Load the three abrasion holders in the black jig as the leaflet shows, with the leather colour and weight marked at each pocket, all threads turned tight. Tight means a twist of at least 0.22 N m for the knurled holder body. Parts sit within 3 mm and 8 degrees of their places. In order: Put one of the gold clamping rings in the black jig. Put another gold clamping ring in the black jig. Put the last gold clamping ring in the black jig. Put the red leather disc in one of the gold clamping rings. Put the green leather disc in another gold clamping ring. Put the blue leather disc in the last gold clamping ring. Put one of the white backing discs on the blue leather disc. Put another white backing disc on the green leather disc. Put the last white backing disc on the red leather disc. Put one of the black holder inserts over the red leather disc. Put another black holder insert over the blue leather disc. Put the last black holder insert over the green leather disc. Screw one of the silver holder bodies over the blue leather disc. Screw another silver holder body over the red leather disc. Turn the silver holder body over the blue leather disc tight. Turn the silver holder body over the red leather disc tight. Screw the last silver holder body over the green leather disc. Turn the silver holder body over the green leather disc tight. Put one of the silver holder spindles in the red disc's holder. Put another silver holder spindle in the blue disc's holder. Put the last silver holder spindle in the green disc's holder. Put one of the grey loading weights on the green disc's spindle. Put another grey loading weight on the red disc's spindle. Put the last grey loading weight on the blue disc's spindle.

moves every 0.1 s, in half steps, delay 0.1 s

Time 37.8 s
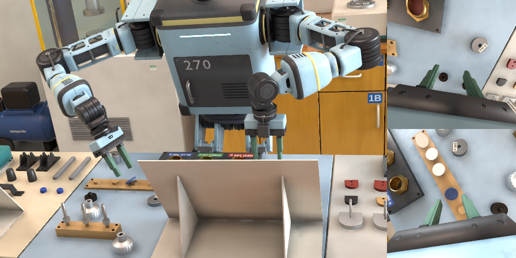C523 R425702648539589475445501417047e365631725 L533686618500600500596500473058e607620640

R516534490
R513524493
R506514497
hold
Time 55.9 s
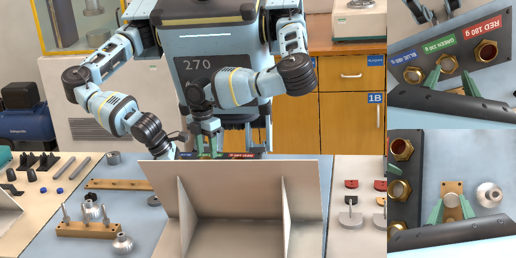C523 R473708633546589497496499400037e393636684 L492697656500600499569499428047e563628631

L563490424500482500500
L563496422500482500496
L565500420500482500500
L567500420500482500500
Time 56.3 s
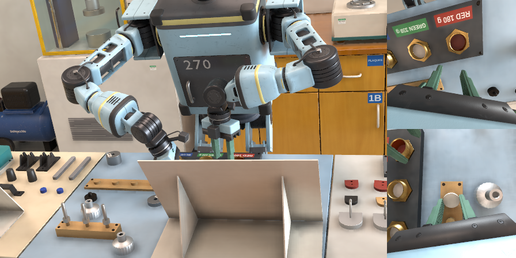C523 R473708633545589497496499400037e393636684 L506696639500600499579499438043e581626632

L567502420500482500500
R503490503 L566502419500482500495
R507474504500500503500 L565502420500482500500e548488515
R524464513500500508500 L566500422499482499500
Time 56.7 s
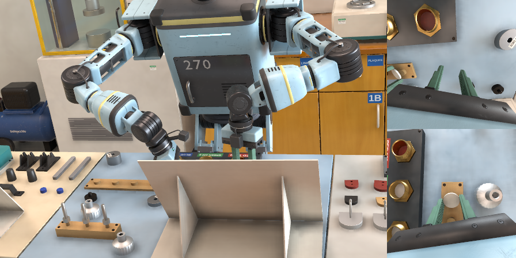C523 R474706633545589497496499400037e393634683 L520696621500600500586500450038e594624635

R549466530501500518500 L567502420499482499500
R567474540501498524500e554456455 L566502419500480500495
R576484546501500527500 L567502420500480500500
R577490548502500528500 L566500422500482500500
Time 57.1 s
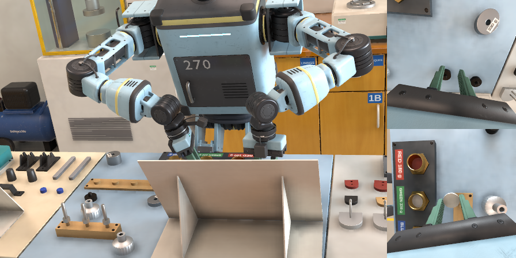C523 R488700641530595498496499400037e404626675 L535696604500600500593500463033e601623638

R580494550502500528500 L565502423500482500500
R580494548502500528500 L556500431499484499497
R580494548501500527500 L543502447499488499500
R569494542501500524500 L527502468
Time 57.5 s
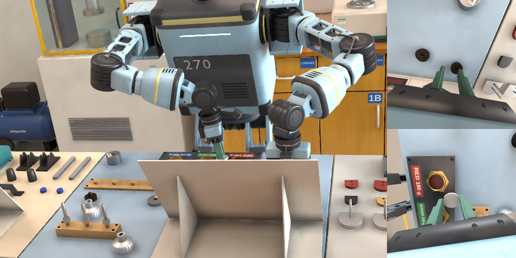C523 R505698652509600500496500400037e427622666 L547696589500600500597500474030e603623639

R552496533501500518500 L510500487500498500500
R529496522501500510500
R511498509
hold
